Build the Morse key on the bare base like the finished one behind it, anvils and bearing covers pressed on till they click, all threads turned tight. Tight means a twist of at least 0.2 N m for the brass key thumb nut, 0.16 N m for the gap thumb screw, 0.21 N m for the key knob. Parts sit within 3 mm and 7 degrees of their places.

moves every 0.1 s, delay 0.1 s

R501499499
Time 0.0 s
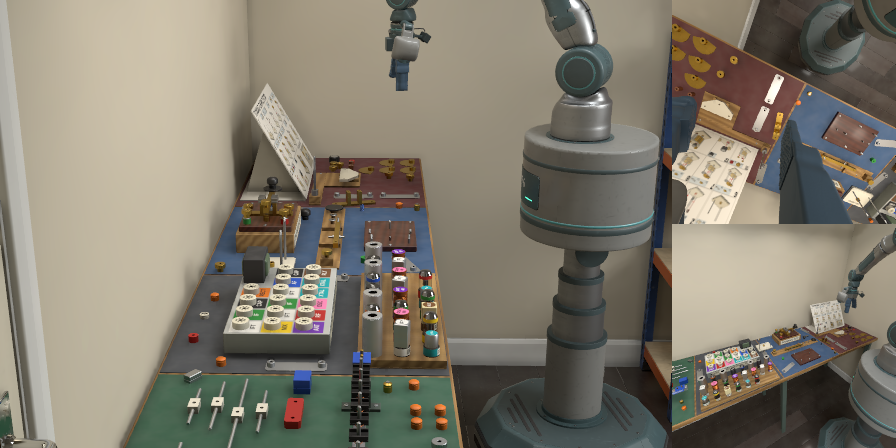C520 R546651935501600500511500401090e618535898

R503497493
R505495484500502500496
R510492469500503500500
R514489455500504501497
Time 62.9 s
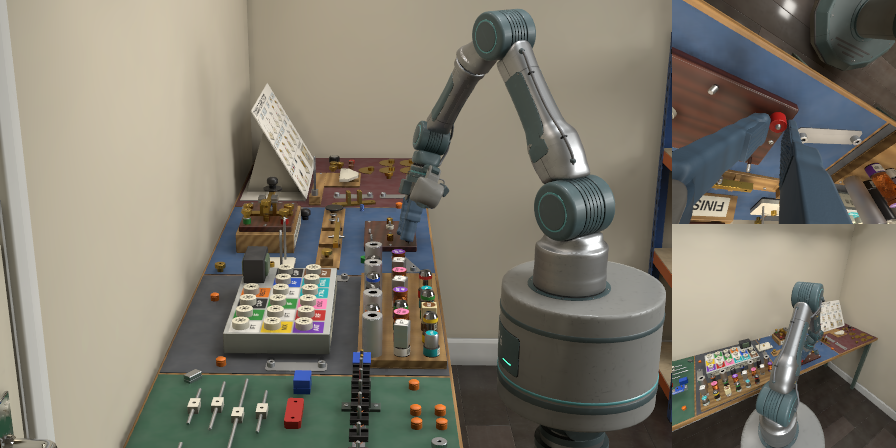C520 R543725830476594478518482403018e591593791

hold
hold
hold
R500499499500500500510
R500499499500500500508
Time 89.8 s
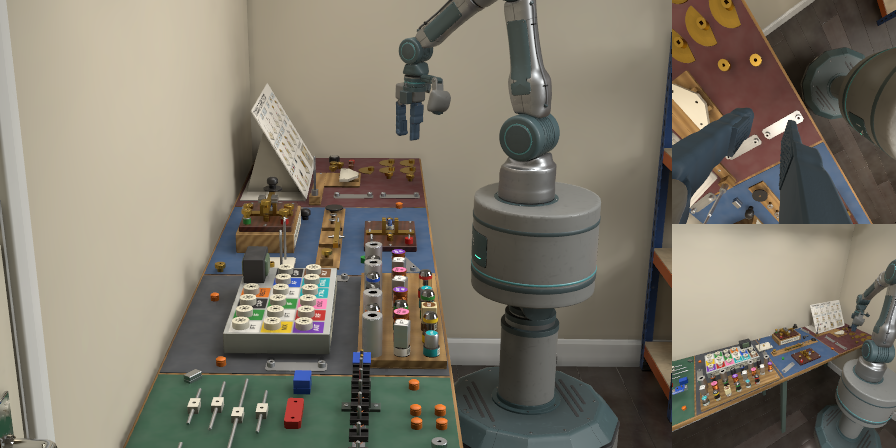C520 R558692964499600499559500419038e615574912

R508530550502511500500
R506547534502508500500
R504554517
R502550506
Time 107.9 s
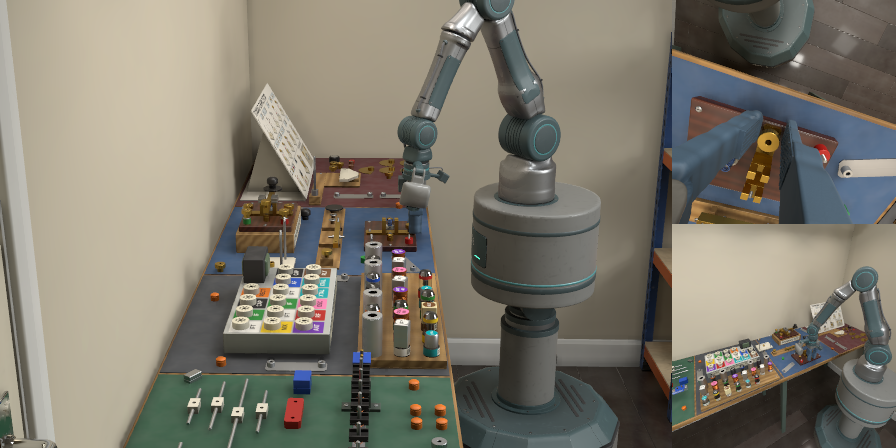C520 R550726849500600500498500400026e595581876

R480499506
R480499498
R491499491
R510499491
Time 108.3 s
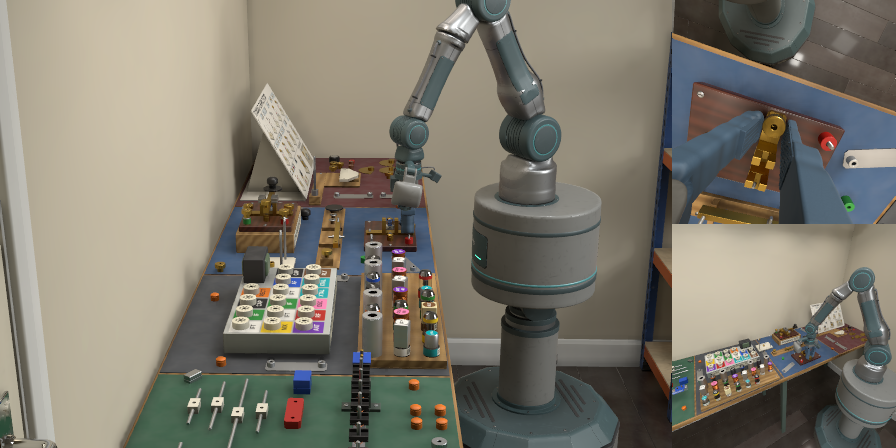C520 R544726848501600500498500400028e591582875

R521499495
R517499501
R506499505500501500470
R499499505
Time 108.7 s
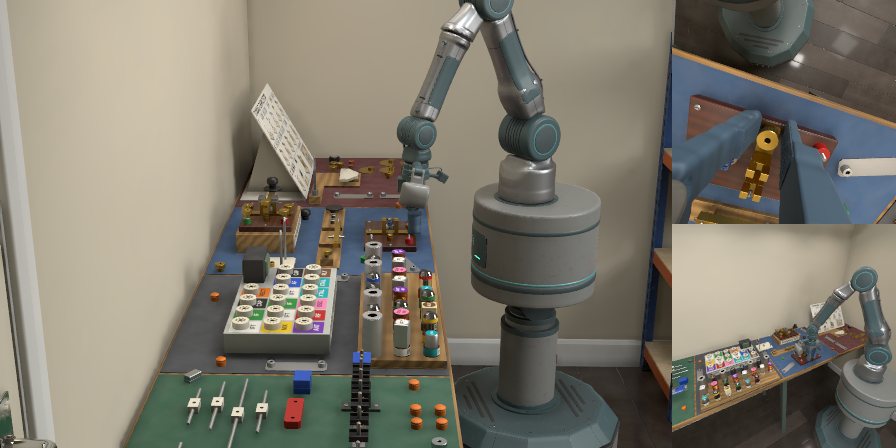C520 R549726848500600501498501400026e594581875

R499499503499500500500
hold
hold
R500498500500503500500
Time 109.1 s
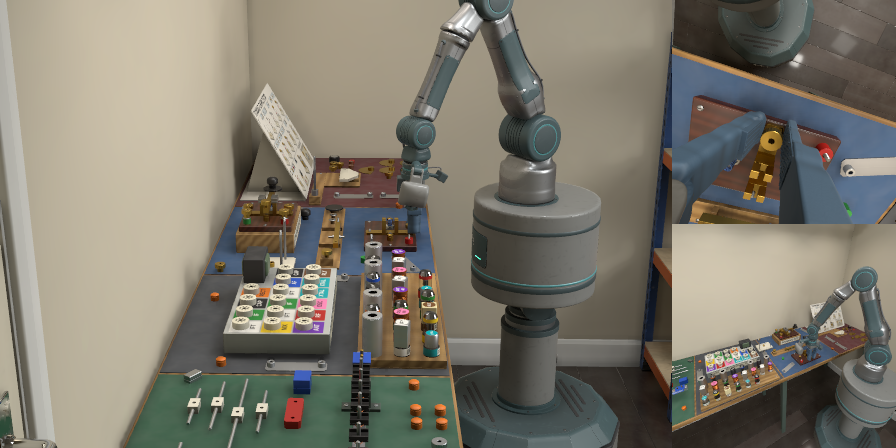C520 R549726849500600500498500400023e594581876

R499498500500507500500
R499498499500515500500
R498498499500523501500
R498499499500527501500
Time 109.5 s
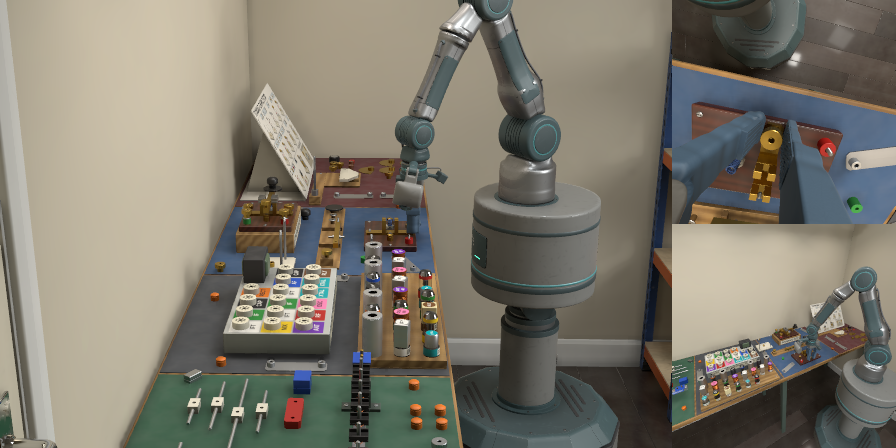C520 R548726849500600500478500402024e593581876

R498499500500526500500
R498499500500523500500
R498499500500521500500
R499498500499519500500
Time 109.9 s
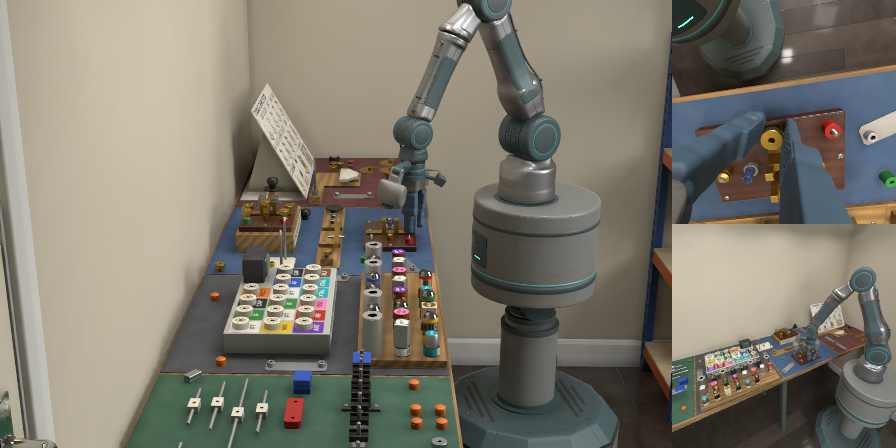C520 R547726848500600501447501415024e593582875

R499498500499515500500
R499498500500509501500
hold
hold
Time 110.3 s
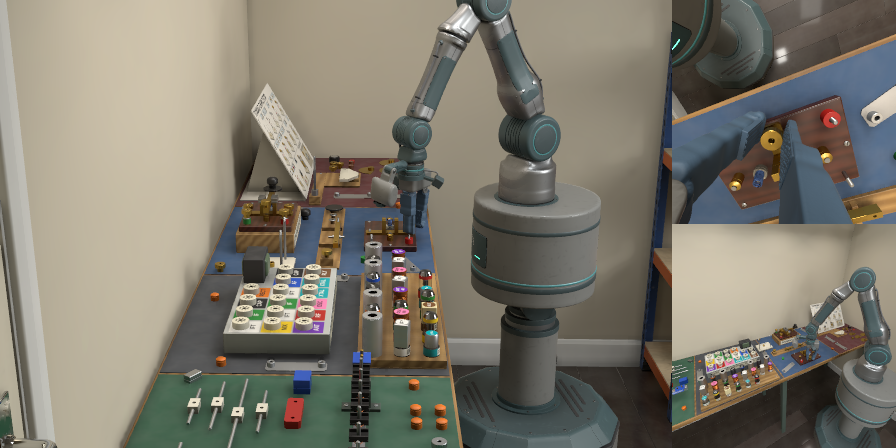C520 R546726848500600500436500424023e592582875

hold
R499499500500508500500
R499499501500514500500
R499499501499512500500
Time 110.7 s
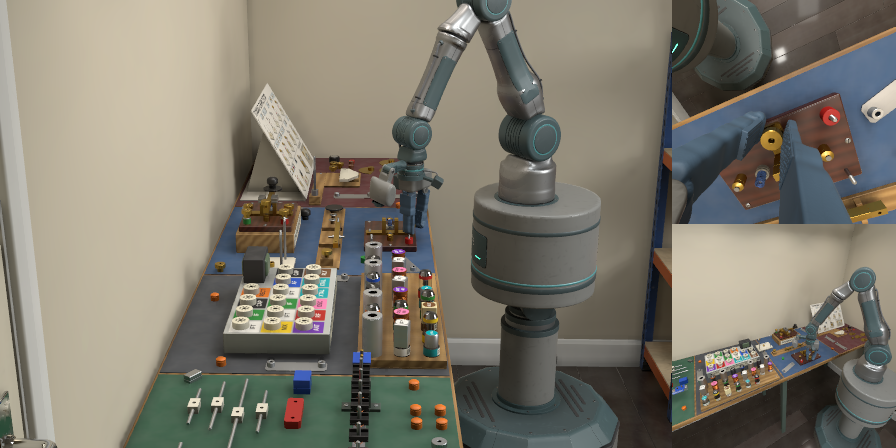C520 R546726848500600501429501430024e592582875

hold
hold
R501499500500498500500
R501499500500495500510
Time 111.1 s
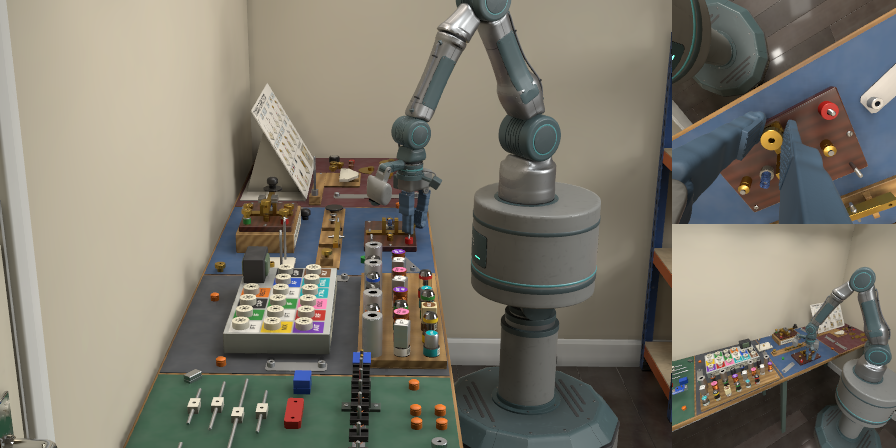C520 R546726848500600500426500433024e592582875

R501499500500495500507
hold
hold
hold
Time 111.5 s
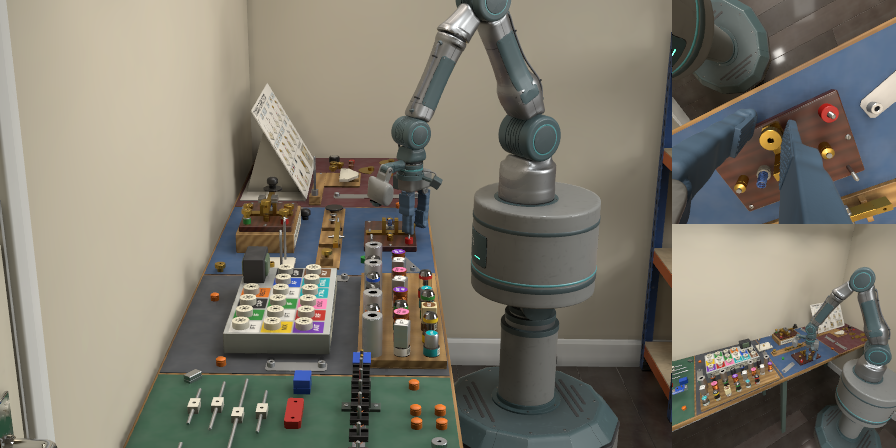C520 R546726848500600500429500429031e592582875

R500498500
R500496499
R500488500
R501477501
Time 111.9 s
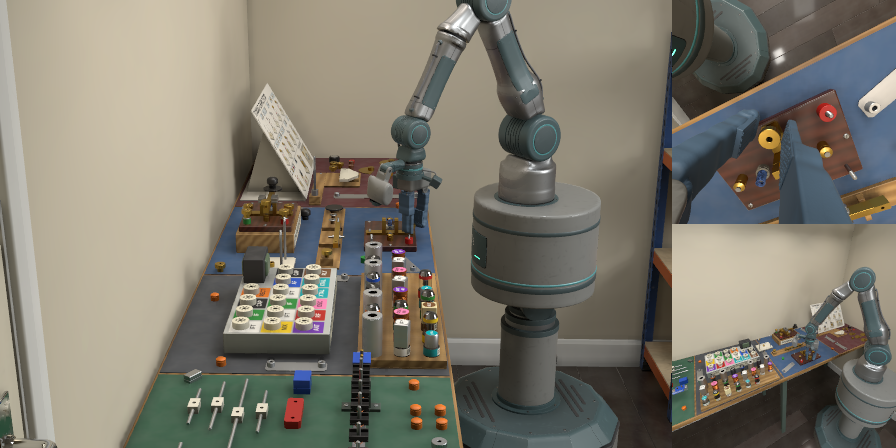C520 R546724848500600500429500429031e593581876

R501460505
R500448511
R499449528500499500500
R498459545500498500500
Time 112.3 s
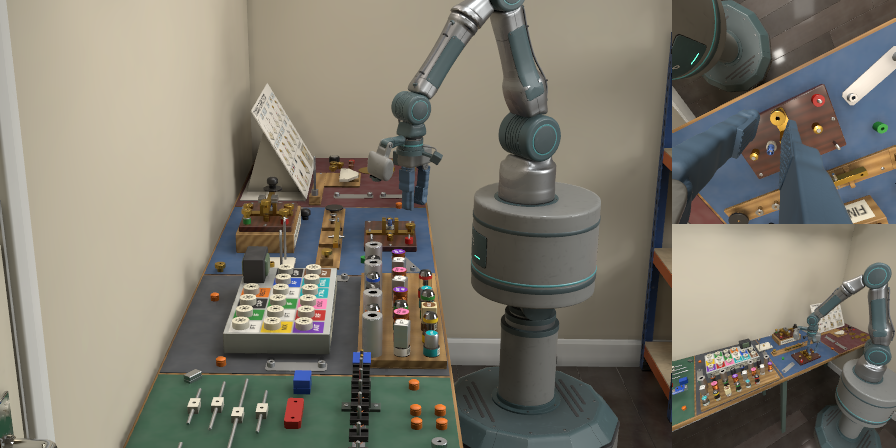C520 R545705853500600500430500429031e607575886

R497475558501498500500
R496487564501497500500
R495494566501497500500
R496495567501497500500
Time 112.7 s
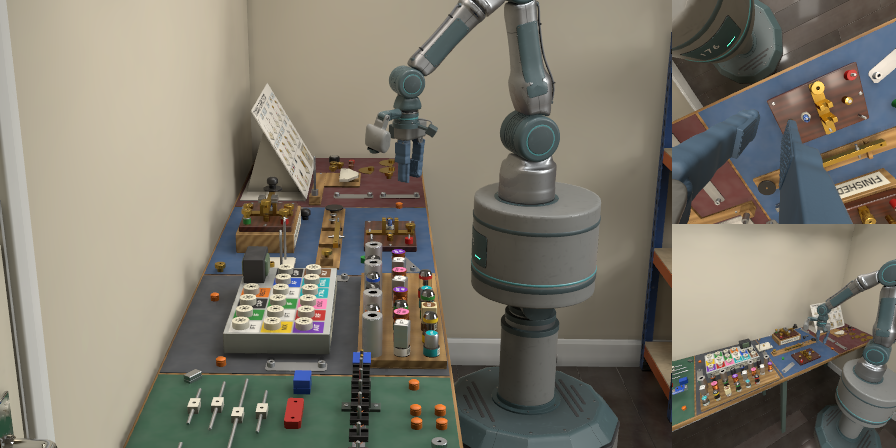C520 R544698878500600499433499426031e616573895

R497495568502497500500
R497495568502497500503
R496495568502497500503
R496495568502497500503
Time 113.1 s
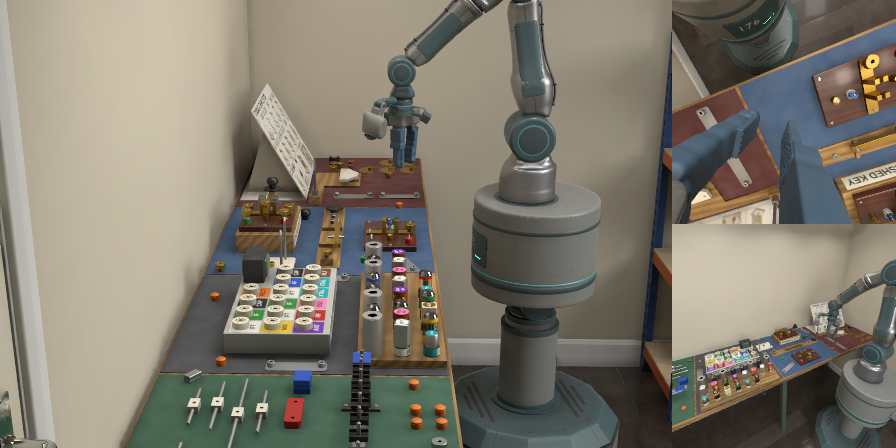C520 R542696906500600499436499423034e618573899

R496495567502497500500
R497495567502497500500
R496495567502497500500
R496495568
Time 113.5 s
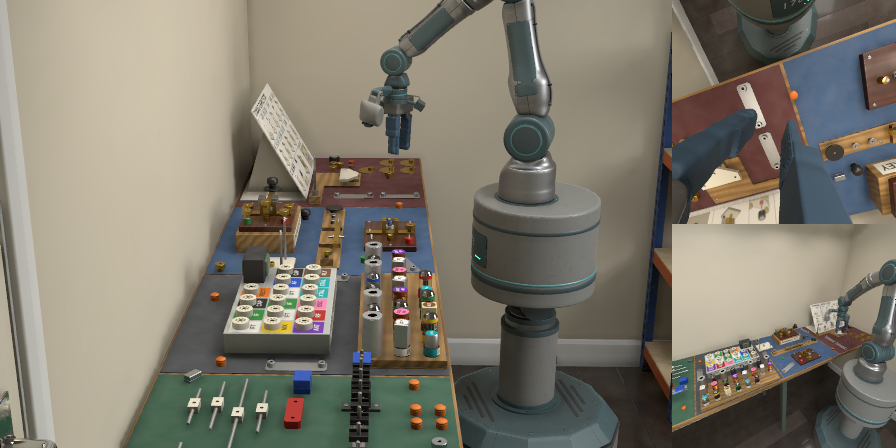C520 R541694933499600499439499421034e613574904

R496495567501497499500
R497495567501497500500
R497496567502497500500
R497496567502497500500
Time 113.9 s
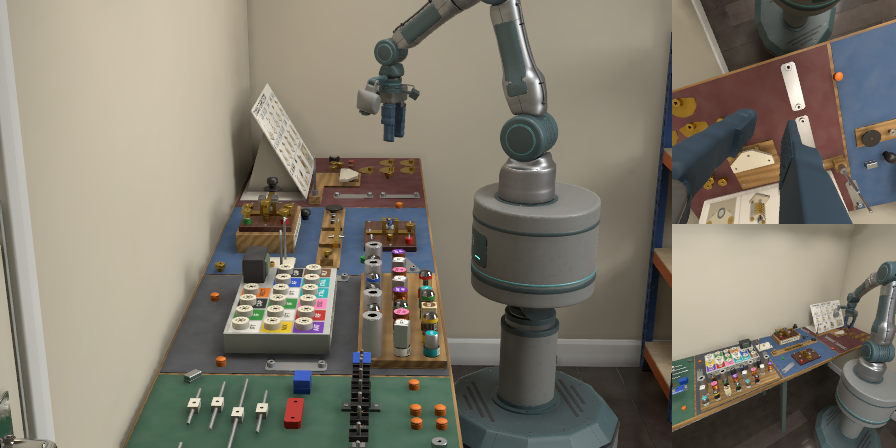C520 R539692961499600499442499418034e605576915

R496501566502497499500
R496510563501497500500
R497530550501498500500
R499547535
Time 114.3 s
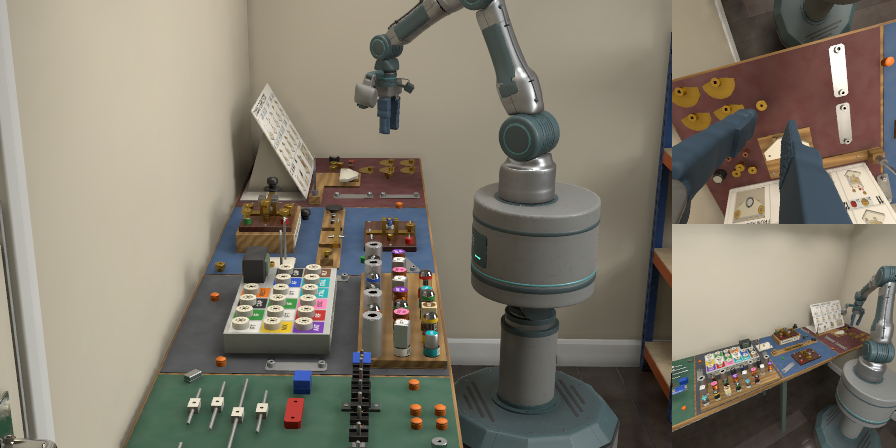C520 R538694984500600499446499416034e599581926

R500554518502499500500
R501550506
R501538500
R501524499
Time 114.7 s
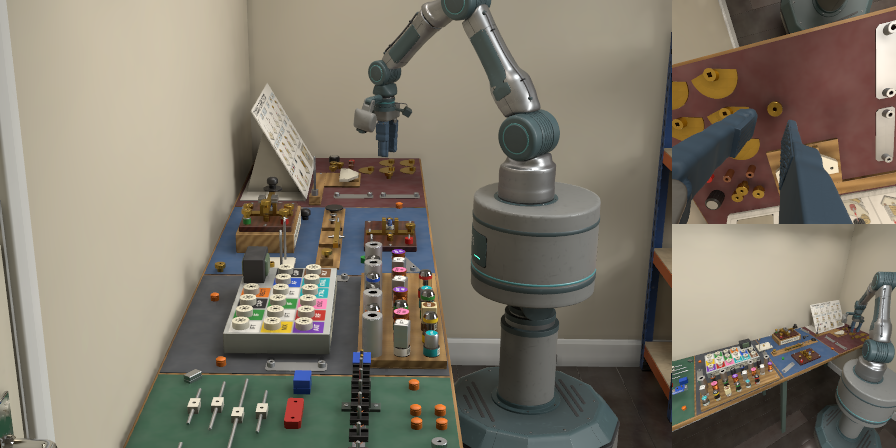C520 R538716991500600500446500416034e590589937

R501511499
hold
hold
hold
hold
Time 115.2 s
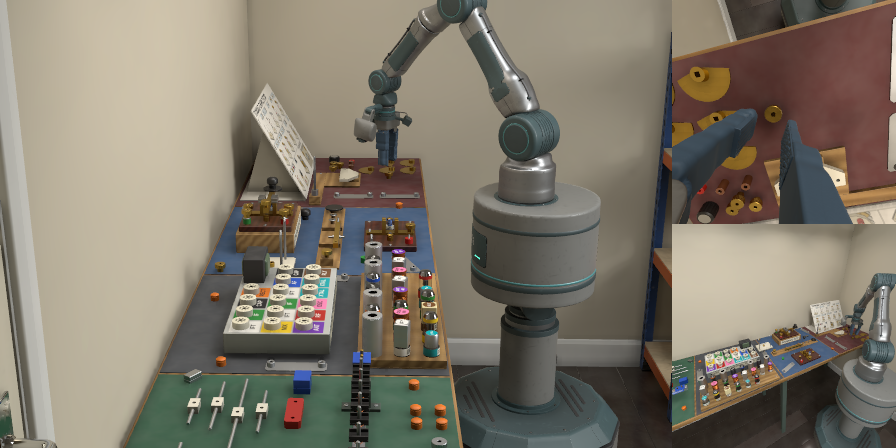C520 R538720991500600500446500416034e588591940

hold
R501498499
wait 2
R501499499
hold
R501500499
R502506500
R502513501
R502518502
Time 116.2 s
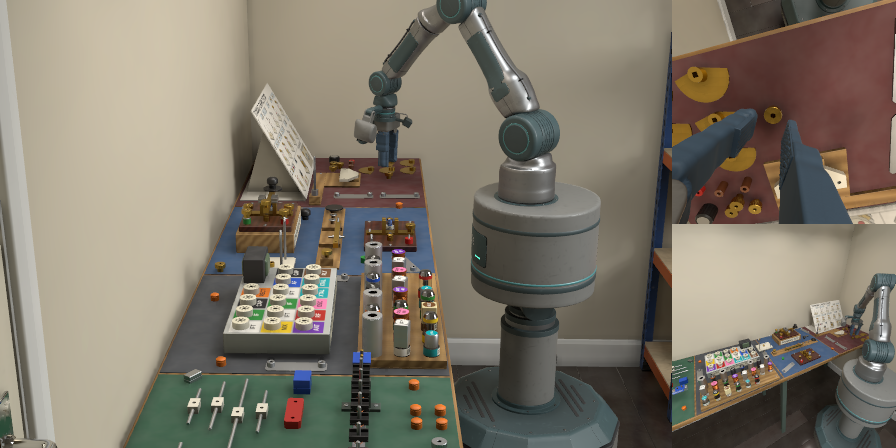C520 R538723991500600500446500416034e587592941

R501519501
R501517500
R501513499500500500495
R502506500
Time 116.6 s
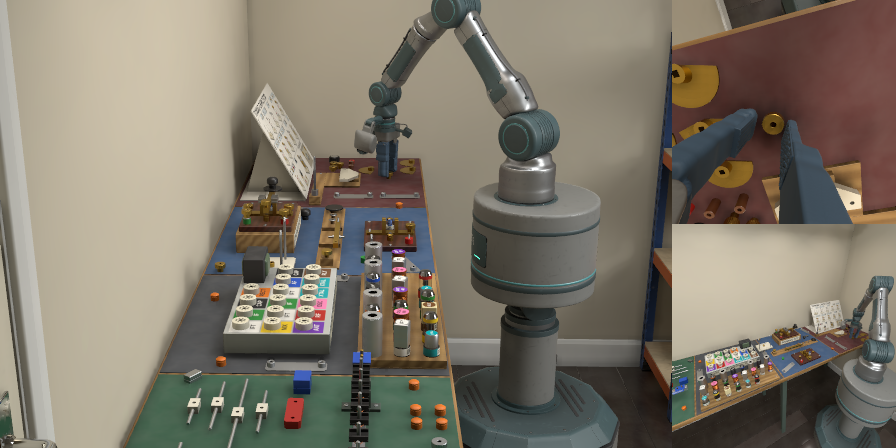C520 R538731992500600500446500416033e584596944

R502501501
R502498501
hold
R501498500500500500489
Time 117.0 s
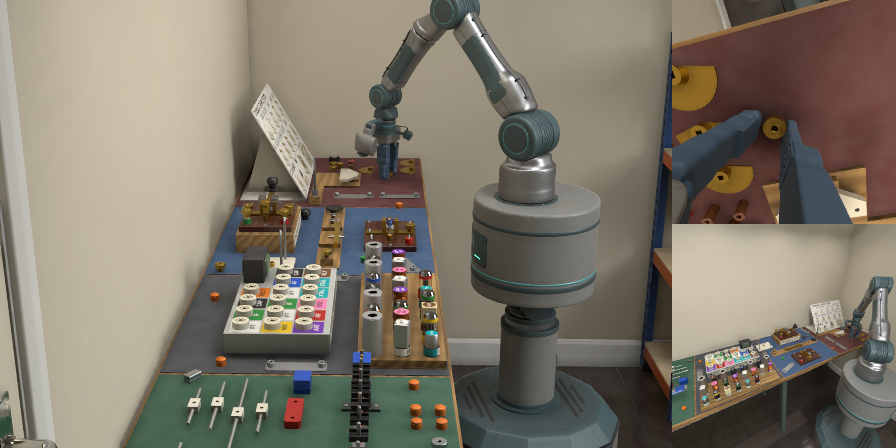C520 R539731992500600500446500416029e583596945

hold
R501499499
hold
R500499499500500500492
hold
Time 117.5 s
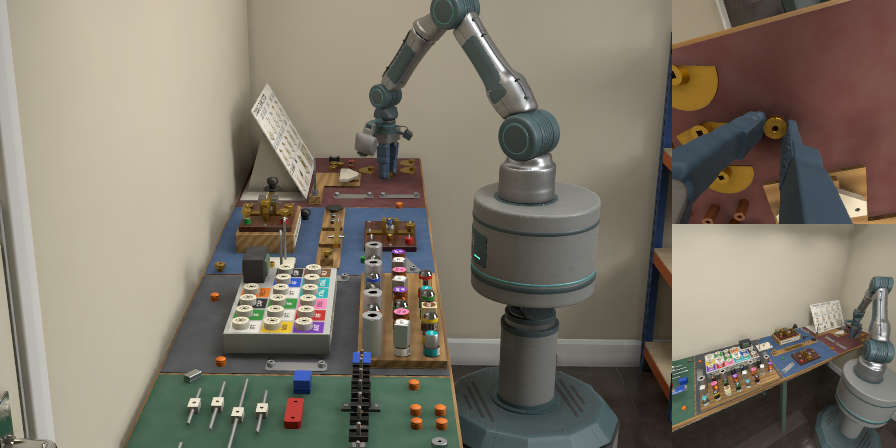C520 R539731992500600500446500416024e584596945

hold
R501499499
hold
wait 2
R501489499
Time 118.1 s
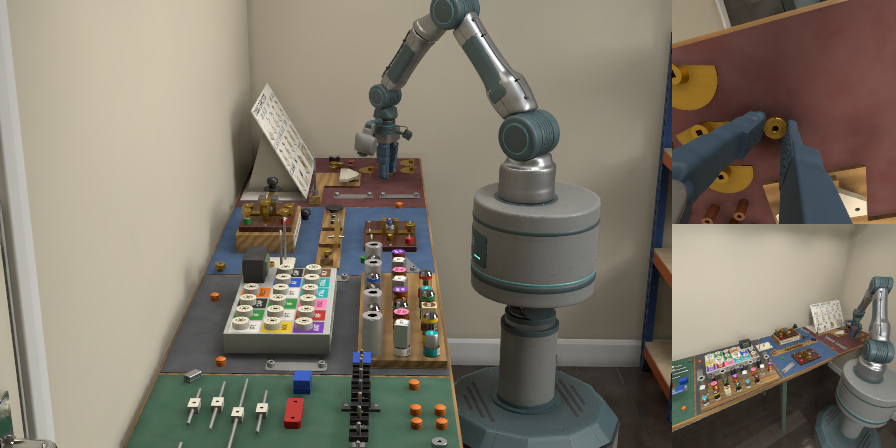C520 R538731992500600500446500416023e583596945

R501477499
R501460499
R501448498
R501439494500499500500
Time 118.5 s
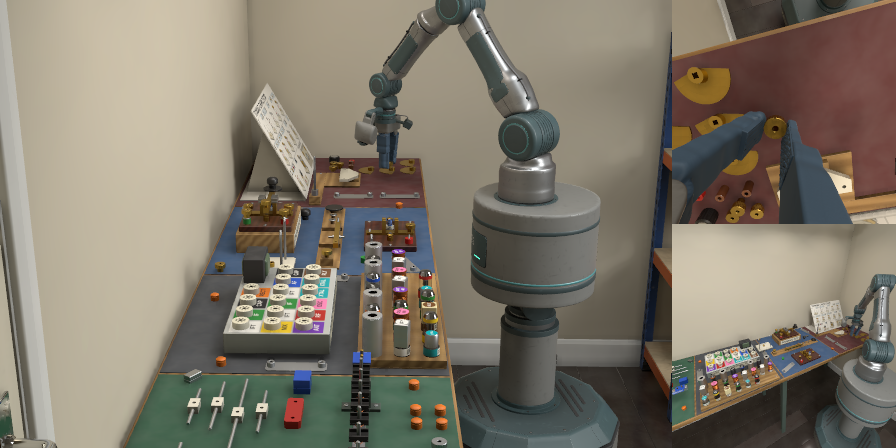C520 R538717992500600500446500416023e589590939

R500440485500497500500
R497451468500494500500
R495466452500492500500
R494483441500490500500
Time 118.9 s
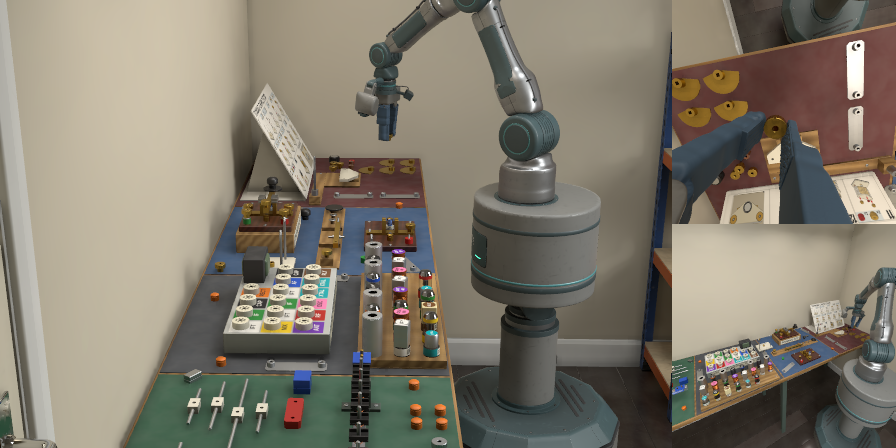C520 R537698983500600501452500413023e596583929

R494494437499489500500
R494499436499489500500
R493500436499489500500
R493500435499489500500
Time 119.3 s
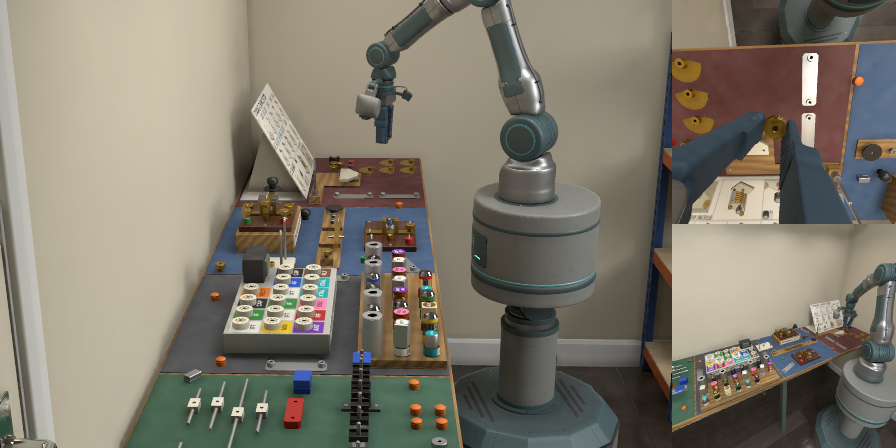C520 R533695954500600501467501405023e602577913

R494500435499488500500
R494499435499489500500
R493499435498489500500
R493500435498489500500
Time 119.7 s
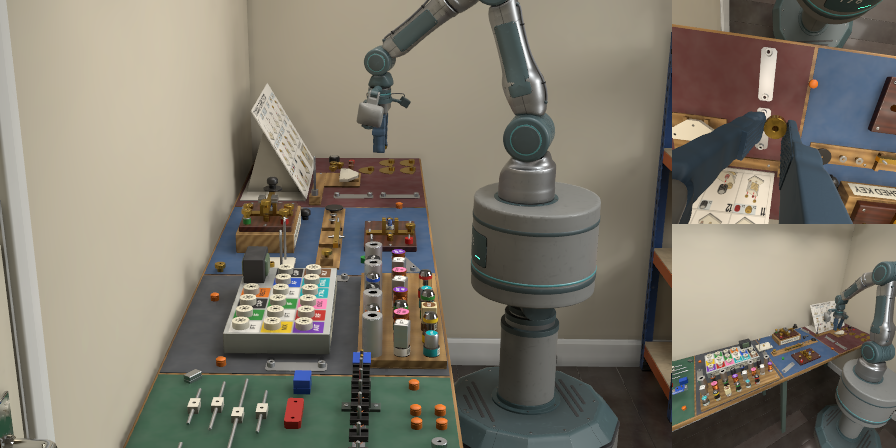C520 R530695930500600501481501402023e605576906

R493500435499488501500
R493500435499488501500
R494500435499489500500
R493500435498489500500
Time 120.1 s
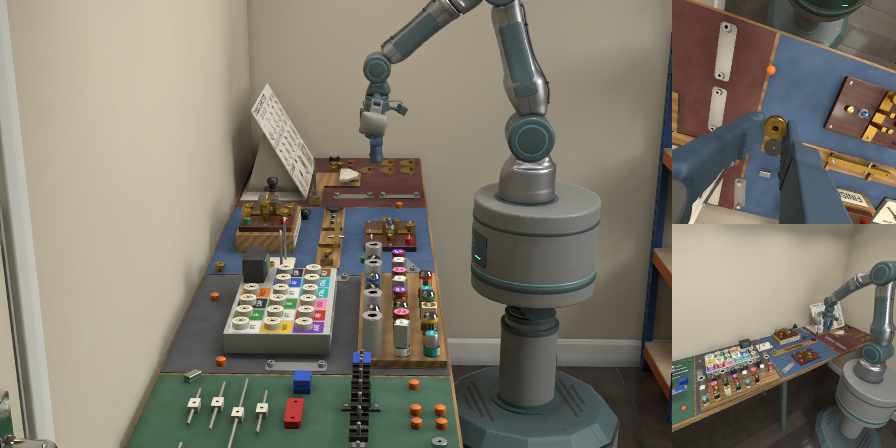C520 R527695903500600501498501400023e605575899

R493500435498489500500
R493499435499489500500
R493500435499488500500
R492503436499488500500
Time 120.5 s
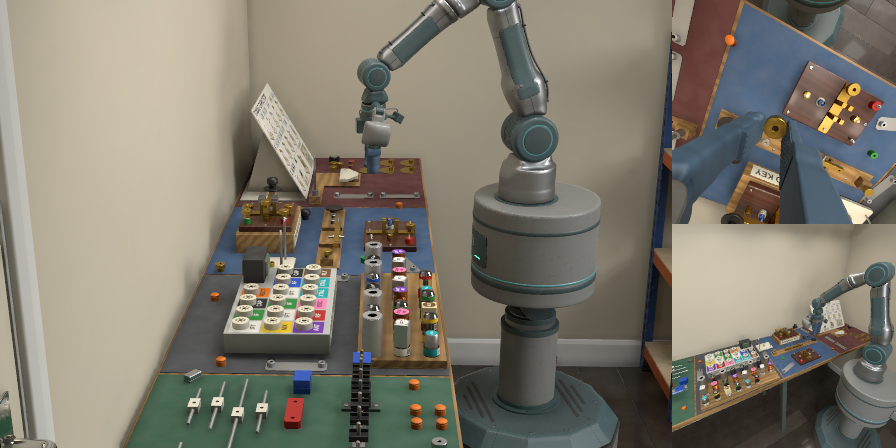C520 R523695877500600501514501401023e602576892

R493510438498489500500
R494526448498491500500
R496542461499493500500
R497549478
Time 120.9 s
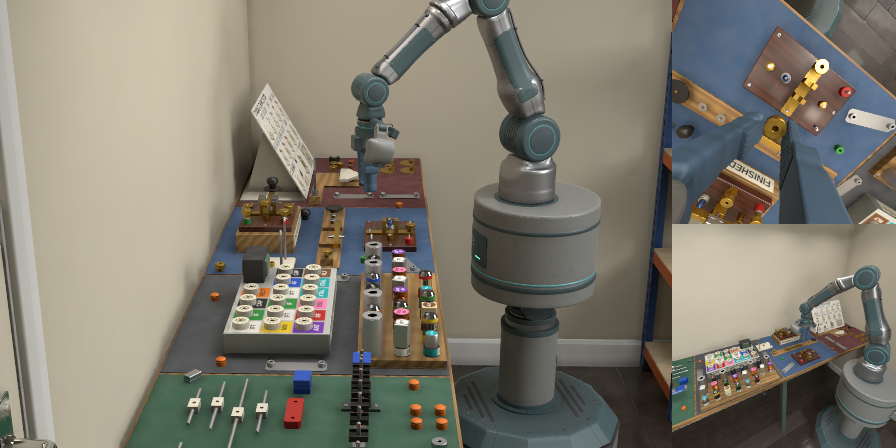C520 R520702853500600501528501404023e593580883

R499547491
R500535499
R500522501
R501510501
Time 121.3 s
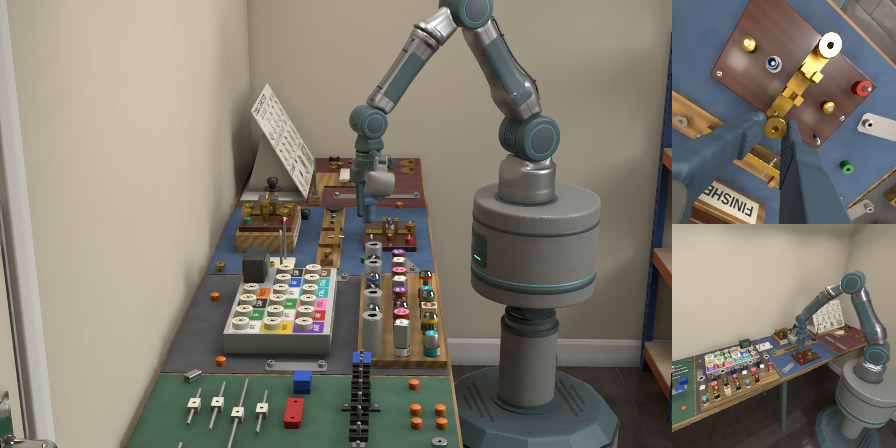C520 R520721849500600500530500405023e581587876

hold
hold
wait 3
R500499502
hold
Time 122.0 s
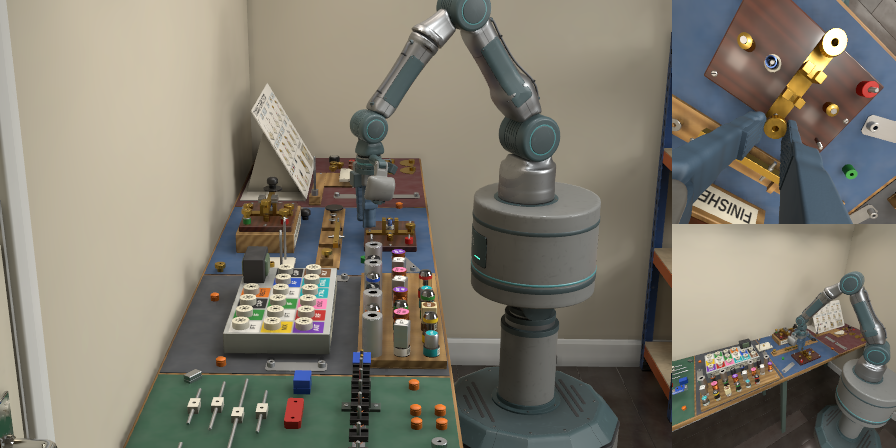C520 R520722849500600500530500405023e580588875

hold
hold
R501500501500499501500
R501502502
R502503503
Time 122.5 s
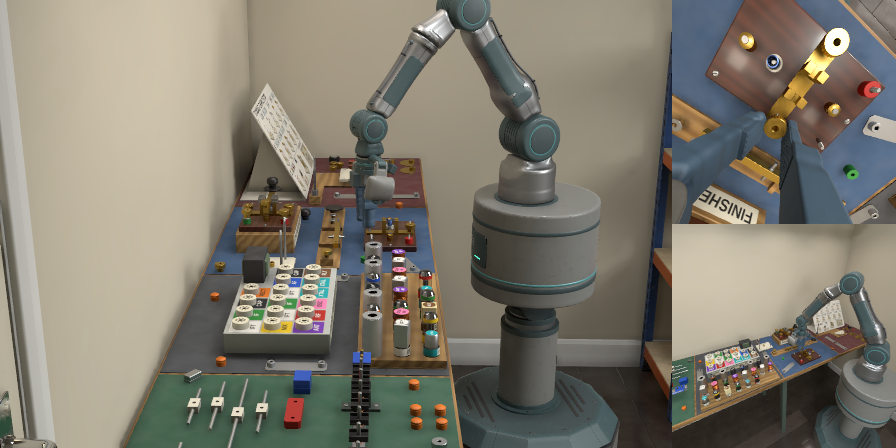C520 R520722849500600500531500405023e580588876

R501504502
R501503501
R500502501
R501501501
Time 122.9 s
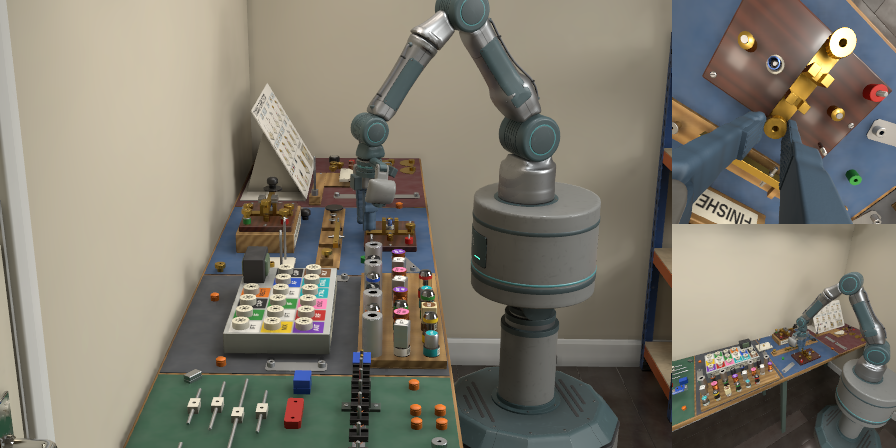C520 R520724850500600500531500405023e579588875

R501501501
hold
R500500501
hold
hold
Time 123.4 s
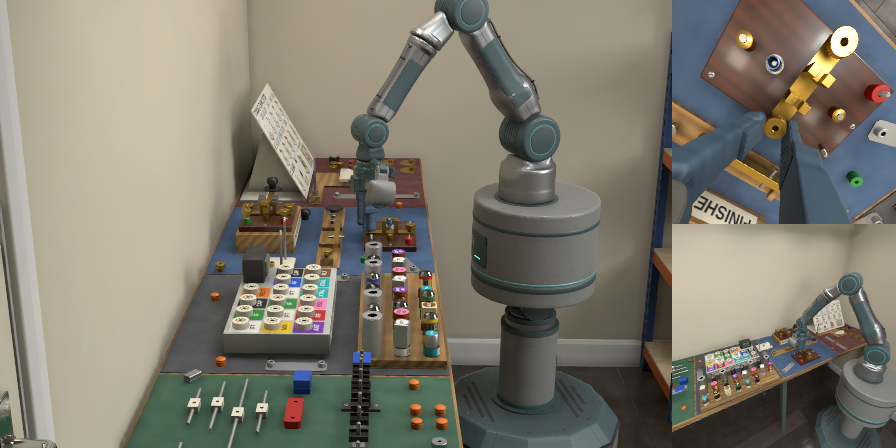C520 R520725850500600500531500405023e579588875

R499500501500507500500
R499500501500514500500
R498500502500517500500
R498500502499516500510
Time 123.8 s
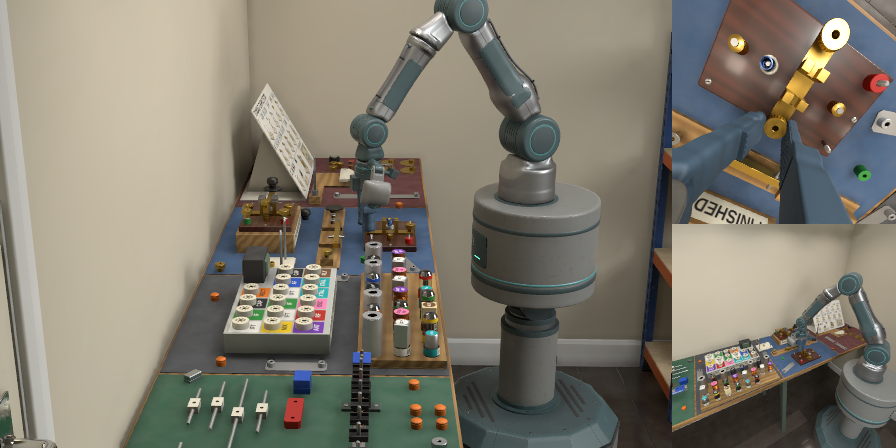C520 R519725850500600500515500401023e578589875

R499500502500510501500
R501500502500504501500
R510499505
R515498508
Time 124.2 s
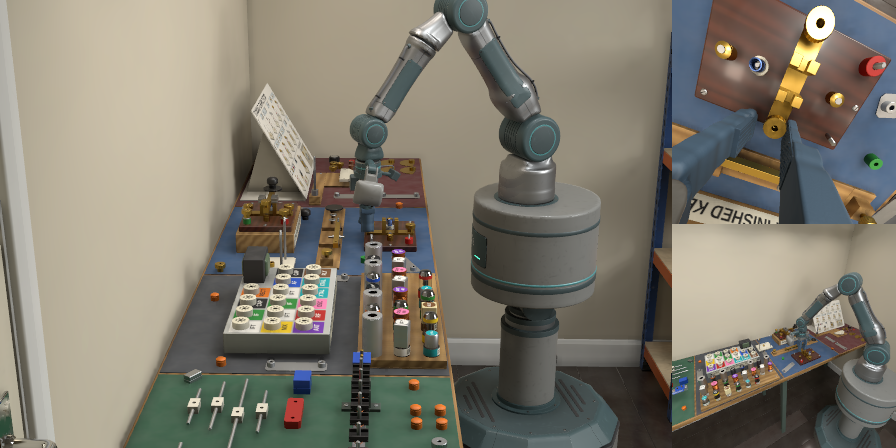C520 R520725850499600500506500400034e579588875

R502498508500500500492
R485499504
R484500493
R498499484
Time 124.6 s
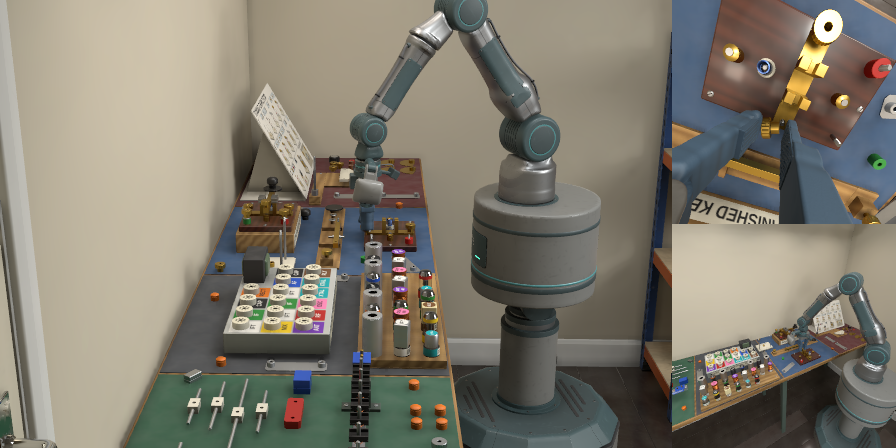C520 R517725851499600500506500400027e577589876

R515499488
R523498498500500500500
R517499510
R504499516
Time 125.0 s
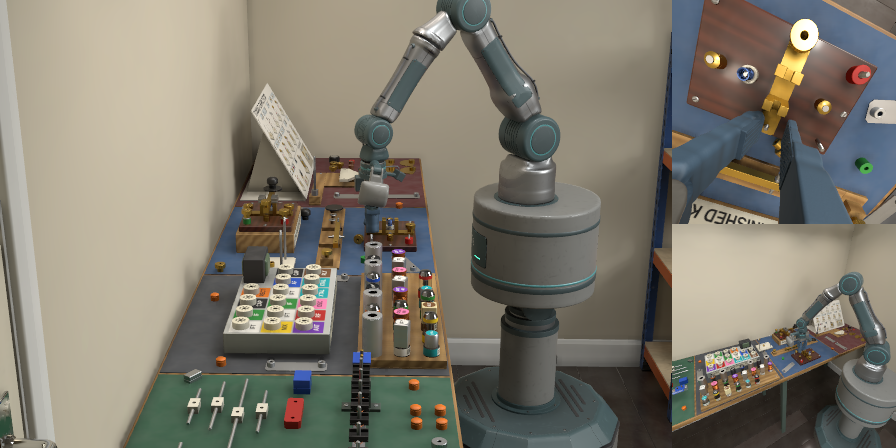C520 R524725849499600500506500400026e581587875

R488500512
R479499503
R484499491
R498498485
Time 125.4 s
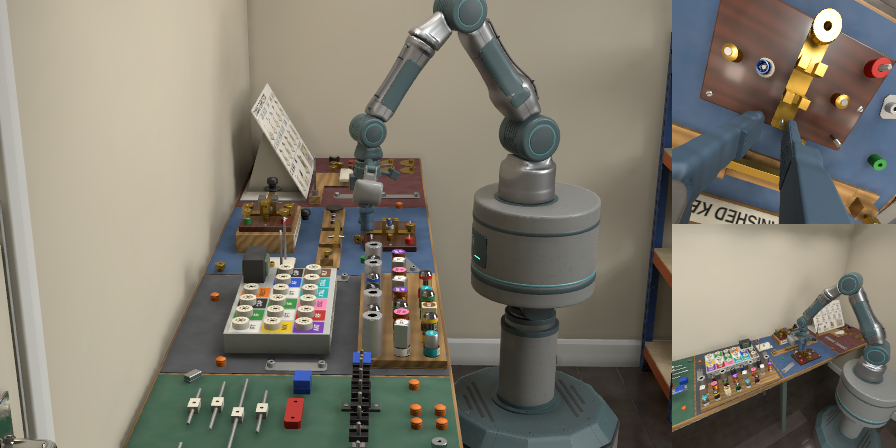C520 R517725850500600500506500400026e577589875

R515498489
R522498499
R517499510
R504500516
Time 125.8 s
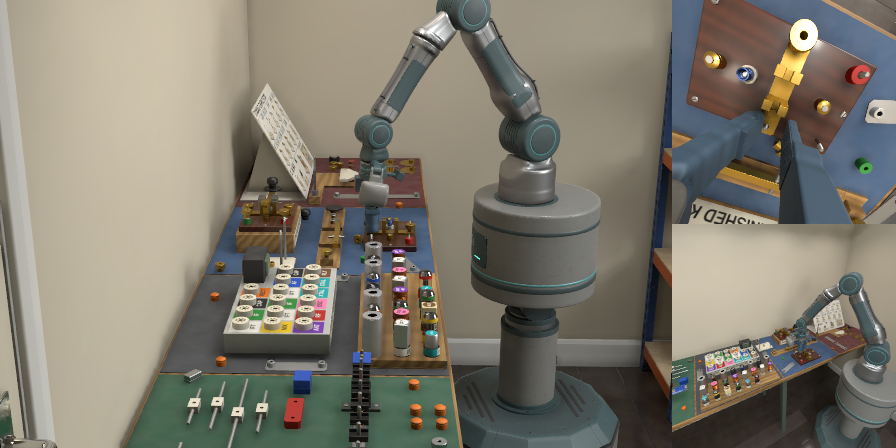C520 R524725849499600500506500400026e581587875

R488500512
R478499503
R484499492
R498498485
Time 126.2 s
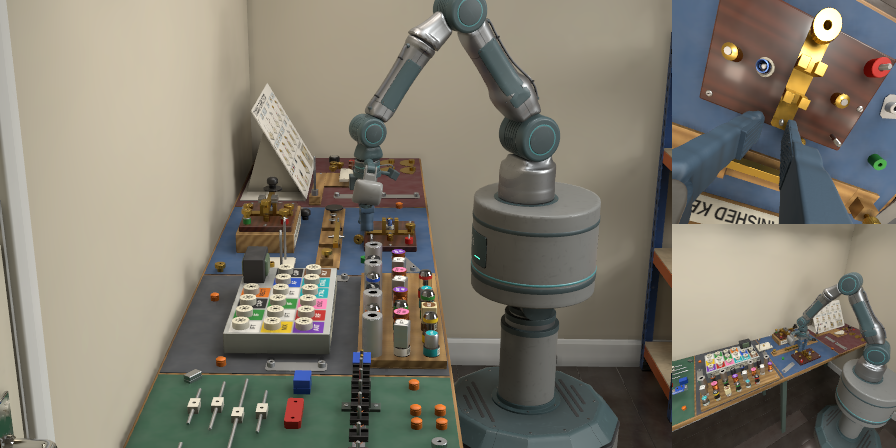C520 R517725851500600500506500400026e577589875

R515498489
R522498499
R517499511
R504500516
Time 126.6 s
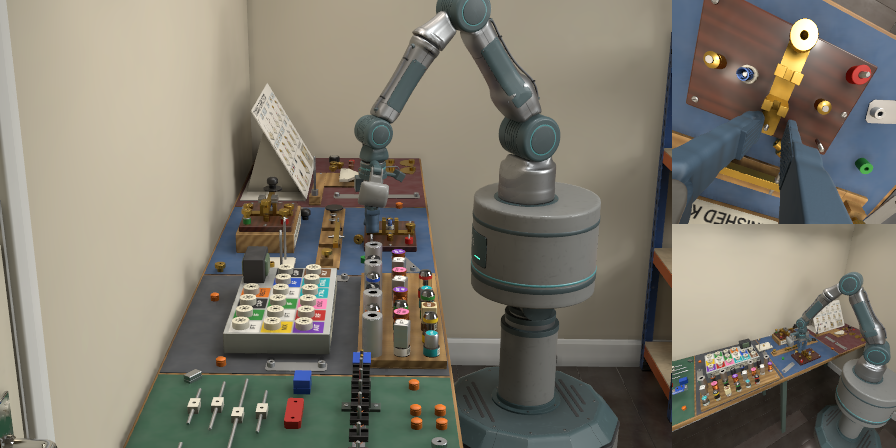C520 R524725849499600500506500400026e581587875

R488500512
R479499502
R484499491
R498499485
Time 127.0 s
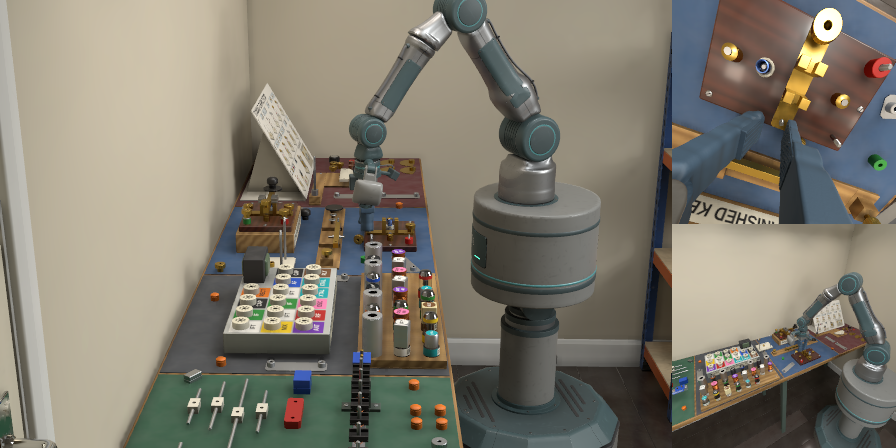C520 R518725851500600500506500400026e578589876

R515498490
R523498499
R517499510
R503499516
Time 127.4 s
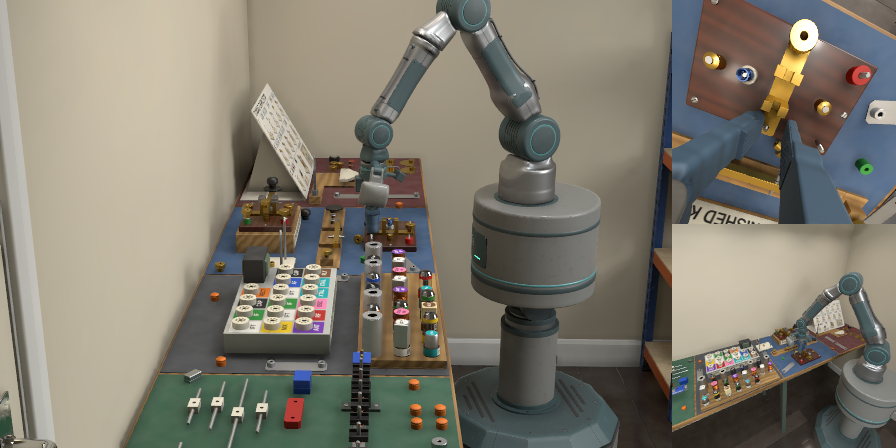C520 R524725849499600500506500400026e581587875

R487499512
R479499503
R485499491
R498499485
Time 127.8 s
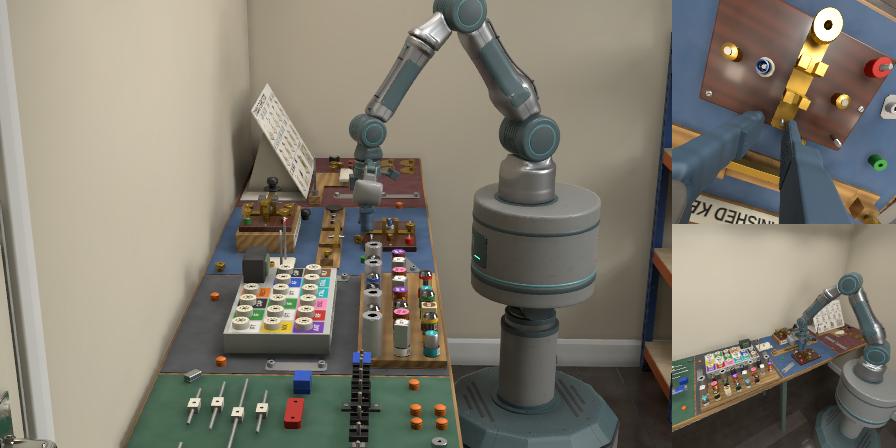C520 R517725850500600500506500400026e577589875

R514499489
R522499499
R517498510
R504499516
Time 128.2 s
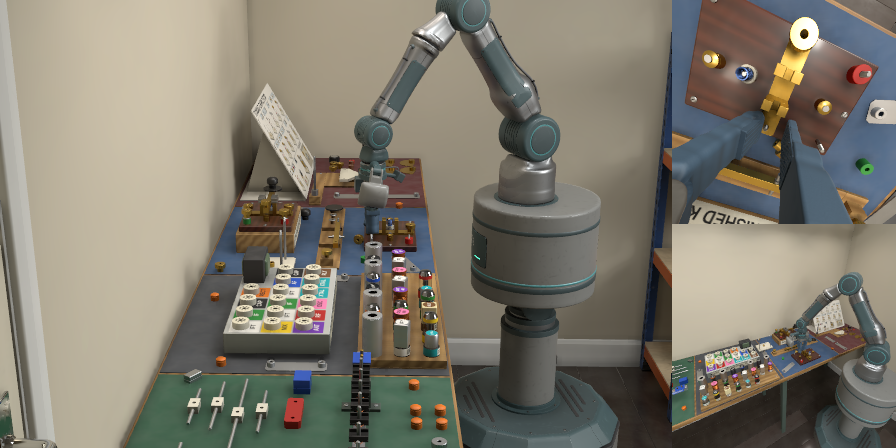C520 R523725848499600500506500400026e580588874

R488499512
R479500503
R484499492
R498499486
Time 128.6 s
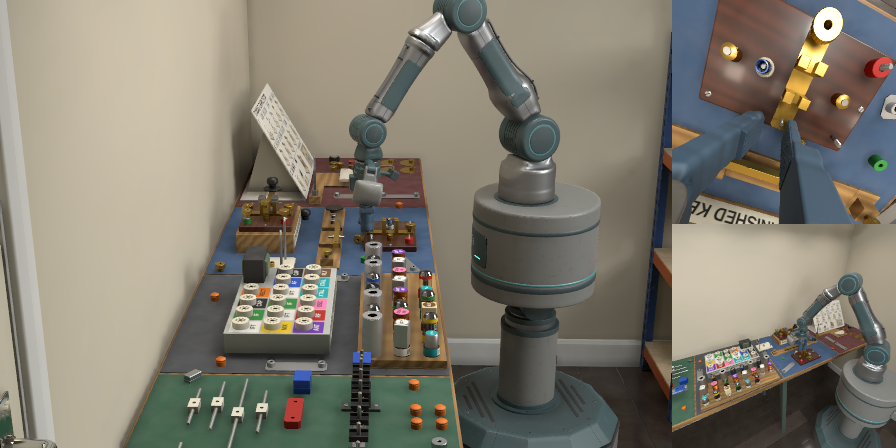C520 R518725851500600500506500400026e578589876

R515498489
R523498497
R518498502
hold
